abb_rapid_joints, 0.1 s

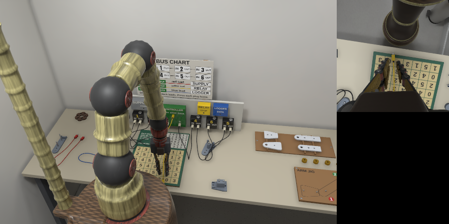R joints 0 16 64 88 -8 22 171, 410 -12 75, -16 -5 -99, -28 96 0, 21. Torso joints 359. Base. Camera -543 -373 1264, 74 24 -63, 27 -96 -5
MoveAbsJ [-0.2,15.9,63.6,87.7,-7.6,22.0,171.3], vmax, fine, tool0;
g_MoveTo 21.0;
Set_torso [358.7];
Set_base [0.0,0.0,0.0];

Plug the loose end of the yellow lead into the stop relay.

MoveAbsJ [-0.5,16.6,64.1,87.4,-7.7,21.2,171.6], vmax, fine, tool0;
